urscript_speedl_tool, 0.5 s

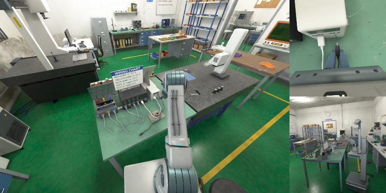R 164 694 748, -18 91 38, 91 0 42, 11. Base. Head -10 42. Camera 749, 0 67 74, 100 0 0

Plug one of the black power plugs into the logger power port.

speedl(in_tool([0.010, -0.003, 0.009, 0.01, 0.00, -0.02]), a=5)
rq_move(255)
set_base([0.000, 0.000, 0.000])
set_head([0.00, 0.00])
